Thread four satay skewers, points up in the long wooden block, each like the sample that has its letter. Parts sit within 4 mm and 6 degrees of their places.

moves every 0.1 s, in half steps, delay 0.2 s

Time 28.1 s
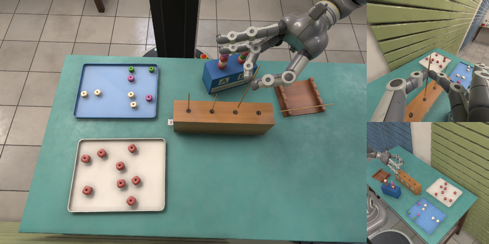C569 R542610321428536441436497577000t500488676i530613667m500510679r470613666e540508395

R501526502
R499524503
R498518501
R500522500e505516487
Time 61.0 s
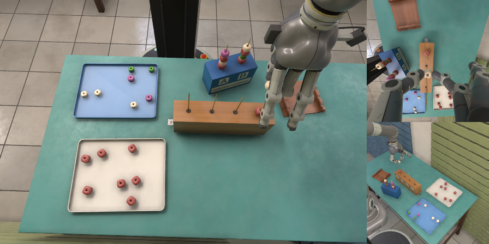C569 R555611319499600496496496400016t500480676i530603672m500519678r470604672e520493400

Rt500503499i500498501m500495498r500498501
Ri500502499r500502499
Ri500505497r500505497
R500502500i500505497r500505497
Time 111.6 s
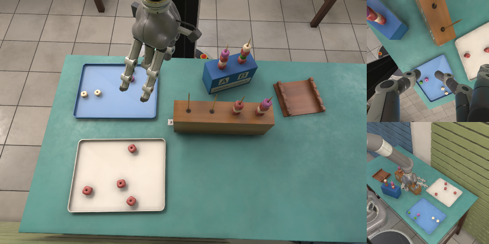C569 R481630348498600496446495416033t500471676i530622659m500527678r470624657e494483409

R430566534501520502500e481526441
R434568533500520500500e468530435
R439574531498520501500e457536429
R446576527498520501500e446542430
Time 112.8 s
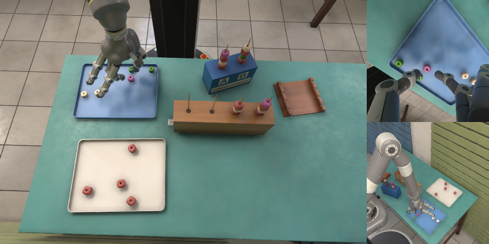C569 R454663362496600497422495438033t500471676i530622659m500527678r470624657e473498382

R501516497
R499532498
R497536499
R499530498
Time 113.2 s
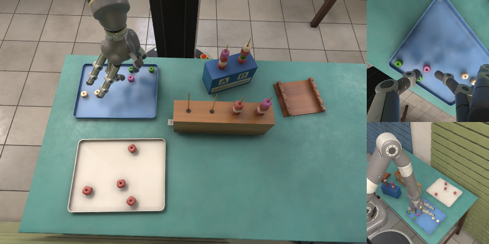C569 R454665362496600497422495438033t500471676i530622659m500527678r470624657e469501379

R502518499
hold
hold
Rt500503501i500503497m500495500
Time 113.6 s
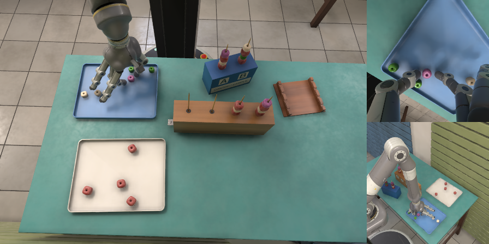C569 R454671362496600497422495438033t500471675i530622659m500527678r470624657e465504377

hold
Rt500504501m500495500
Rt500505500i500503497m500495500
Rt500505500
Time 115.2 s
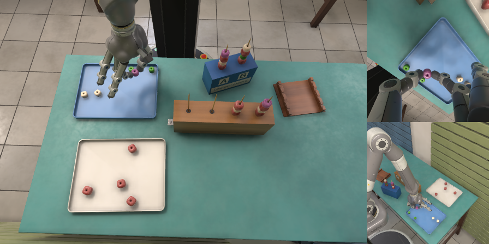C569 R464652357497600496426495433017t500478675i530607671m500518678r470606670e489490392

R573438462500490500500t500506498i500494503m500490497
R575440461502490499500i500494503m500491497r500499500
R575442461502490499500t500505498m500492497
R577444461502492499500i500496501r500499500
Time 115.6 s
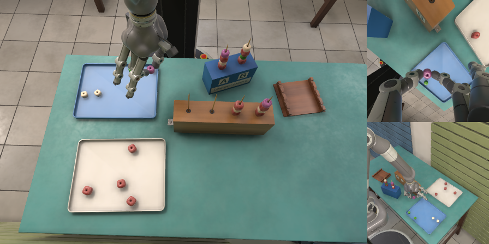C569 R480637349496600496430494428017t500478676i530600674m500518678r470600675e498485405

R577444462500492500500m500493497r500498501
R579446462500490500500i500499500r500497501
R580450459502490499500m500491497r500497501
R582452458502490499500t500507498m500489496
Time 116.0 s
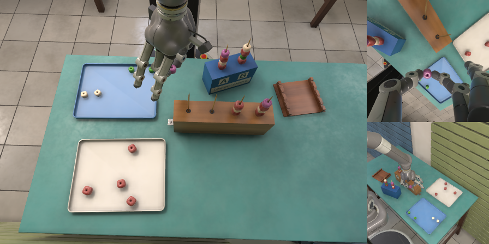C569 R497624340496600496436494424018t500477675i530595676m500518678r470598675e501483411

R582456458499490498500m500488496r500499501
R585460459499492498500i500499501
R586466457500492500500r500499500
R590476455500490500500
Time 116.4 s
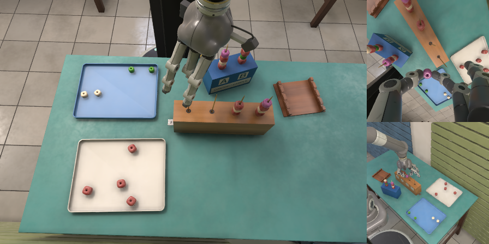C569 R516614331497600496441495419017t500478675i530595676m500518678r470596676e506484411

R582490458500490500500m500489497r500499500
R565508468499492498500m500490497
R541516478499496498500
R518510490t500506498m500491497
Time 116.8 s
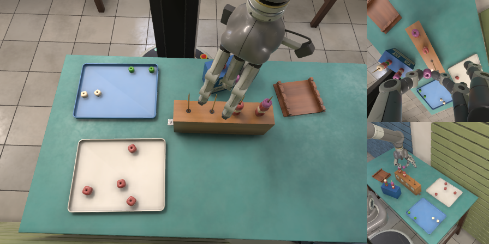C569 R535610322496600496447495415017t500477676i530594677m500518678r470595676e514489405

Rt500505498m500492497
Rt500504499i500501499m500493498r500501499
Ri500503499m500494498r500503499
Ri500504498r500504498
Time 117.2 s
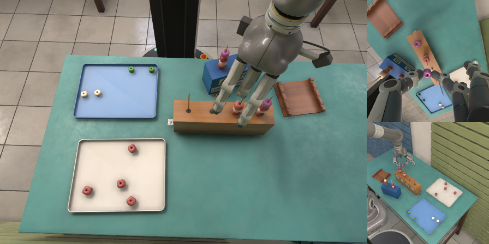C569 R538612320497600496448495415017t500477676i530594677m500518678r470594676e516490403

R500502500t500504499i500505498r500505498
R502516495i500504498m500495498r500504498
R507532491i500505497r500505498
R507538491t500503499i500504497r500504498
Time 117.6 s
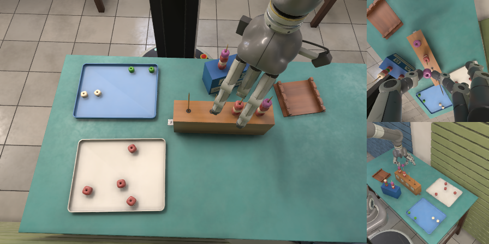C569 R538612320497600496448495415018t500477676i530599675m500518678r470599674e516490402

R503534497499500498500t500504499i500504498r500504498
R500536500i500502499m500494498r500502499
R499544503i500500501r500499500e518516486
R502552504i500498501
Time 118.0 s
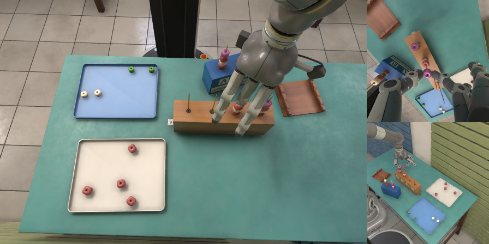C569 R540620319498600496448495415018t500477676i530604672m500518678r470604672e519493398

R503550503t500503499m500495498
R498532501t500501499i500500499m500498499r500501500
Rt500499500i500502499m500501500r500502499
Rt500498500m500502500
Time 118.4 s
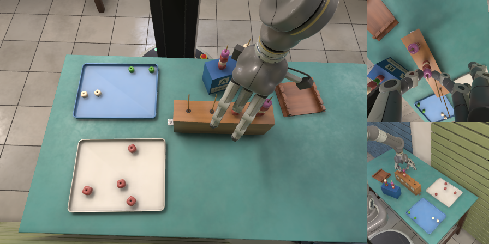C569 R540631319498600496448495415018t500477676i530602673m500518678r470602672e523497394

Rt500497500m500503500
Rt500495500m500504500
R500500500t500497500i500502499m500505500r500503499
Ri500511493r500511493
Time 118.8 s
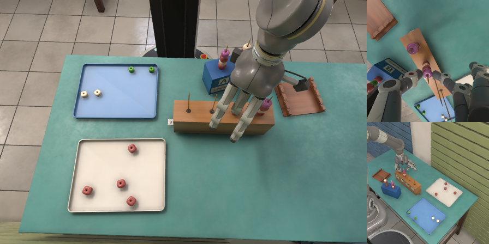C569 R540631319498600496448495415023t500475676i530605671m500521678r470604672e522497394

R500496500t500498500i500515490m500504500r500514490
R495472498500502500500i500514490m500503500r500514490
R489442494500504500500i500509492r500511492
R463436481500510500500i500505495
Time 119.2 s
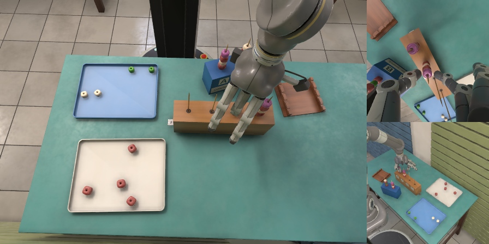C569 R540630319498600496448495415031t500472676i530617664m500526678r470615664e522496395

R437448464501516502500i500504496r500503497
R419474452502518499500i500505496
R410498447502518499500r500503497
R411516449500518500500i500505496
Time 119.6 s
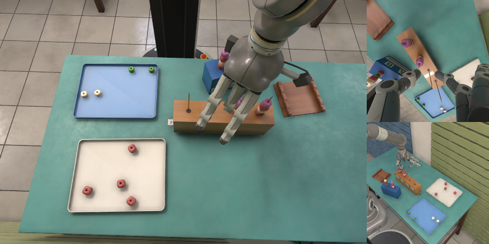C569 R530618313497600495440495420034t500471676i530619662m500527678r470622659e516493396

R415526449500518500500
R414534452500518500500r500504496
R415540454498518501500
R417542453498518501500i500502498
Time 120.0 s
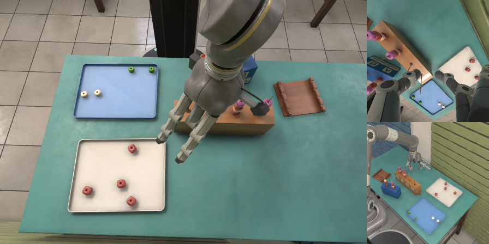C569 R510622302497600497430496429034t500471676i530624658m500527678r470622659e512499385

R419544454498518501500r500503497
R419548454498518501500
R422552455498518501500r500503497
R422554455498518501500
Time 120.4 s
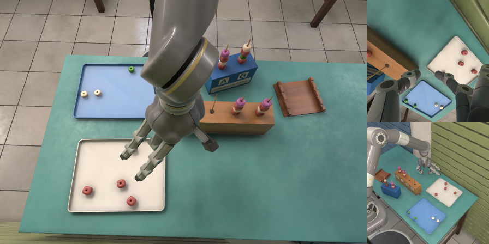C569 R492632291496600497420496440034t500471676i530623659m500527678r470622660e507509372

R425554456498516501500
R425556458498516501500
R425558458498518501500r500503497
R428562459498518501500
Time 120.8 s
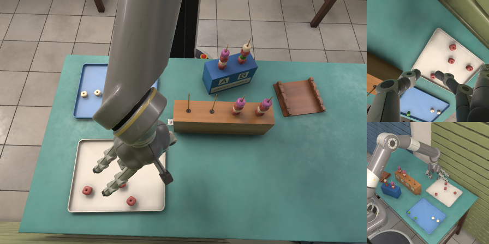C569 R475644281496600498413496451034t500471676i530623659m500527678r470621660e500522360

R431564460497518499500
R442556466497516499500r500503497
R457546475496512502500
R479526487r500503497
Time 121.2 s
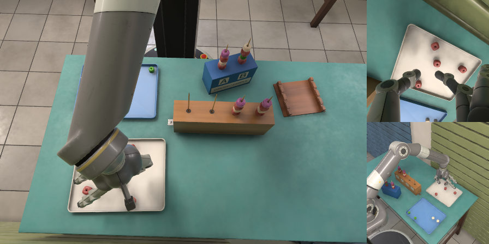C569 R459658272496600499407496464034t500471676i530623659m500528678r470620661e490538350

R494508496r500503497
Rr500503497
Rr500507494
hold
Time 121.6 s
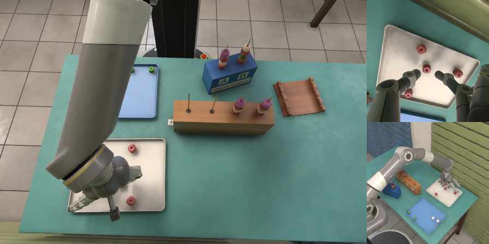C569 R454663270495600498406495467034t500471676i530623659m500528678r470618663e489542349

Rr500508493
R500506500r500503497
R502522499500502500500
R502534499
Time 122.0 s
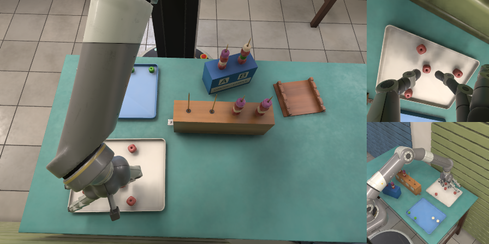C569 R455663270495600498406495467034t500471676i530623659m500528678r470625657e489542349

R500536500
R500528500
R501514502
hold
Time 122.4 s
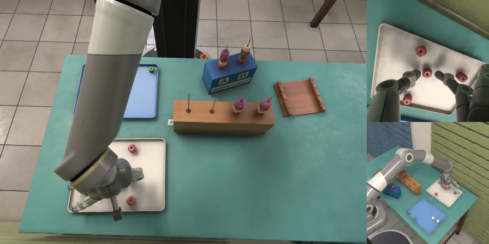C569 R455670269495600498405495468034t500471676i530623659m500528678r470625657e488547347

hold
Rt500504500i500502498m500495500
hold
Rt500504500m500495500
Rt500504500m500495500
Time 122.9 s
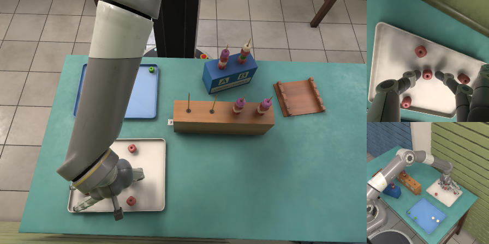C569 R455670269496600498405495468030t500472676i530622659m500525678r470625657e488547347

Rt500504500m500496500
Rt500504500
Rt500502499i500502498m500496498r500499501
Rt500504498i500499501m500491496r500494505
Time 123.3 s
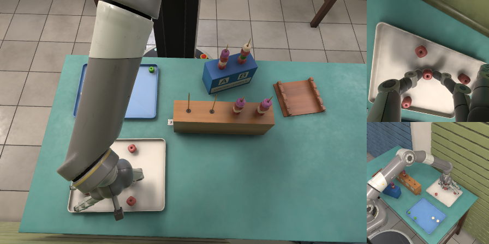C569 R455670269496600498405495468022t500476676i530622659m500521678r470625657e488547347

Rt500507498i500495504m500486495r500493506
Rt500507498i500492506m500488496r500492506
R501488502500498500500t500508498i500491507r500492506
R504458505500494500500i500492506r500492506
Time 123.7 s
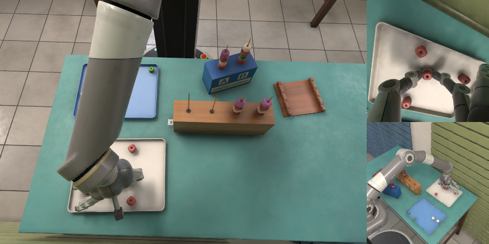C569 R455671269496600498405495468019t500476675i530617664m500518677r470618662e488547347

R519428514500486500500t500506498i500492505m500491497r500492505
R538416527500474500500t500503499i500496503m500495499r500492505
R551418537501468502500t500504499i500497502m500494498r500492505
R556422544503464501500t500505498i500496502m500492497r500492505
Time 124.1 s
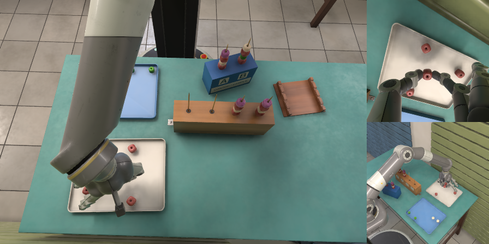C569 R459657273496600497410495457019t500477675i530608670m500519678r470608669e491534352

R559426546502464499500t500506498i500499500m500490496r500492505e530422550
R562428547502464499500t500507498i500499501m500489496r500493504
R564430549503464501500i500496502
R565432550503464501500t500508498i500496502m500489496r500498501
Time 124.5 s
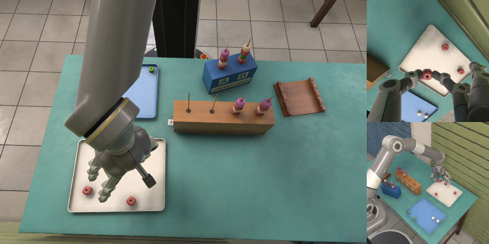C569 R472641283497600495425494434019t500477675i530606671m500518677r470599675e497515364

R567436550502464499500i500502499r500499500
R568438551504464498500
R569440553504464500500
R570442552503464501500m500488496r500498501
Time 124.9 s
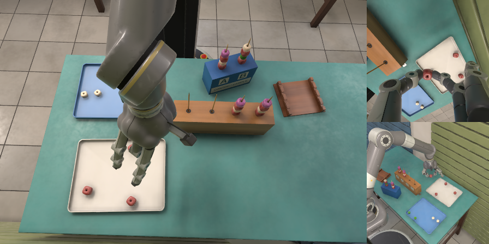C569 R487626294498600495446494416018t500477675i530603674m500519677r470597676e501501378

R573446554503464501500
R574450555502464499500
R577456558502464499500
R580466559503464501500
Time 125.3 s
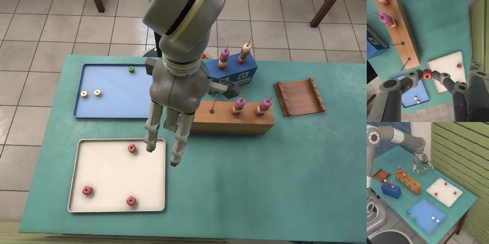C569 R503614306499600494471494404018t500477675i530606672m500519678r470595676e502491393

R574482555503468501500
R558504545502474499500
R539516529502482499500
R516510513502492499500
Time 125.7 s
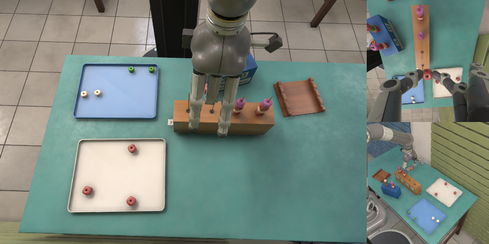C569 R519610318500600494496494400018t500477675i530606671m500519678r470595677e503486403

Rt500506498m500490497
Rt500504499m500495499
Rt500503499i500504497m500496499r500504498
R504508498i500505496r500506497
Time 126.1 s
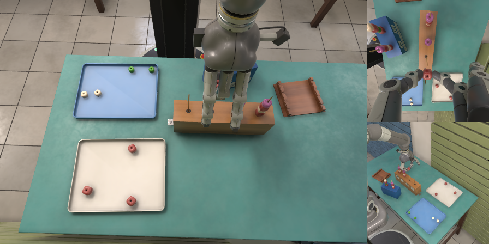C569 R521611320500600495499495400019t500477675i530606671m500519678r470595677e503486403

R509524496500498500500i500506496r500507496
R509536496r500506497
R506536498
R500534500t500503499i500504497r500503498
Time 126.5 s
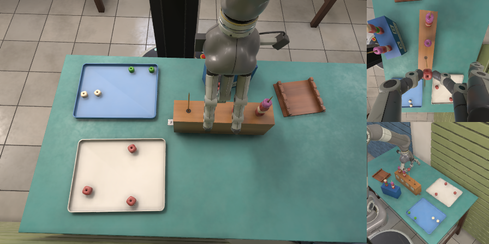C569 R522616319500600495500495400019t500477675i530609669m500520678r470601673e505488400

R498536501
R500544500
R501560502
R501572502
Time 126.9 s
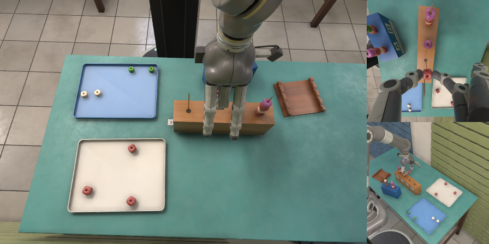C569 R522625319500600495500495400020t500477675i530611668m500520678r470604671e507491395

R500574500m500494498
R500568500t500504498i500502499m500492497r500498501
R501560502t500504499i500500499m500494498r500496502
R501542502t500502499m500497499r500498501
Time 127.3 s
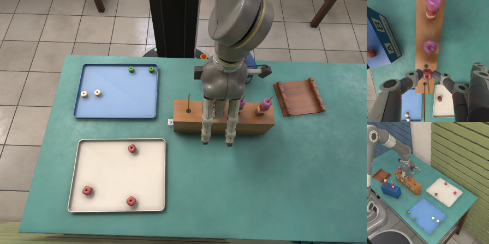C569 R522641319500600496500496400019t500476675i530611668m500519678r470604671e510497386

R498518501t500501500i500500501m500500501r500501499
R498502501t500499500i500501500m500502500
Rt500497500i500502499m500503500r500502499
Rt500496500i500500501m500504499
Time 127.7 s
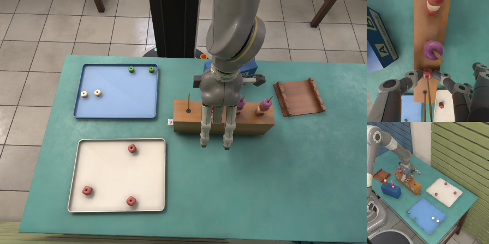C569 R523646320500600495500495400021t500476676i530611668m500520679r470603672e511500383

R500500500m500503500
Rt500497500
Rt500497500
R498484501500498500500t500497500m500501500
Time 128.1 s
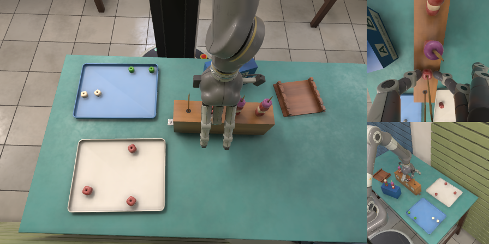C569 R523646320500600495500495400028t500473675i530610669m500524678r470604671e511500383

R496452502500494500500i500500501
R489426509500482500500t500501500i500507495m500502500r500509495
R471418523500462500500i500510492r500515491
R452426536500448500500i500507494r500516489
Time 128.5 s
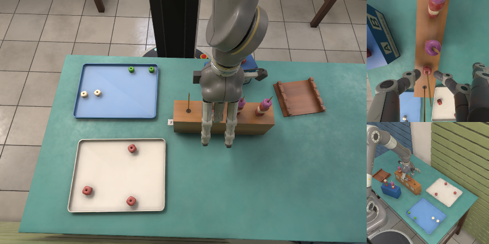C569 R521637321501600495507495400031t500470675i530612667m500525678r470606670e507495389

R437440547503444501500i500505496r500511492
R430456554503444501500i500509492r500505495
R425472558503444501500i500509492r500505496
R421486560503444501500i500505496
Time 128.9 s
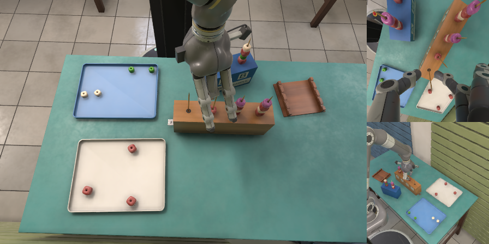C569 R509623330503600495547494412031t500472675i530619662m500526678r470621660e495485403

R419498561503444501500i500505496
R419508561503444501500
R421516560500444500500i500502498
R423526559500444500500
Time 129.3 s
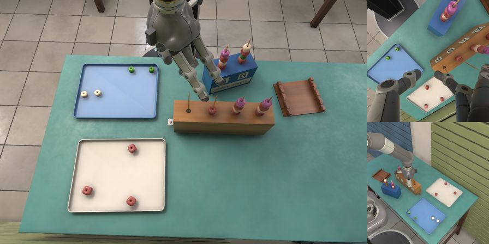C569 R491622344504600497580495440031t500472675i530624658m500526678r470625657e487481413

R425534558503444501500
R428542555501446502500
R431552552501450502500
R434560550501460502500i500503497
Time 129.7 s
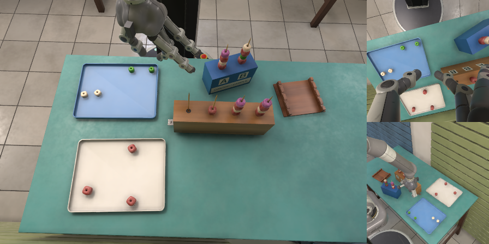C569 R474629356506600499598494479031t500472675i530623659m500526678r470625657e481481415

R437570547501480502500e466520447
R443580544
R453588538
R462588529
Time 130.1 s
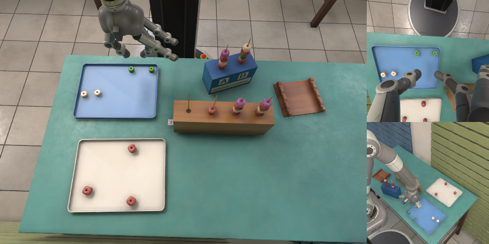C569 R460645367506600500600494498031t500472675i530622659m500526678r470625657e472486403

R474580520
R486558513
R493526505
hold
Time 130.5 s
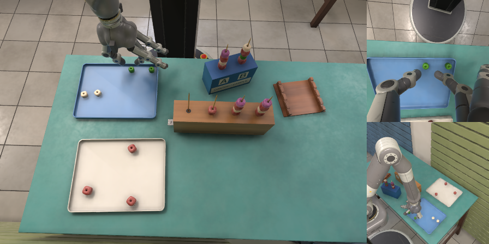C569 R454662372505600501600495498031t500472675i530622659m500526678r470625657e457496389

hold
hold
R502516499
R502532499
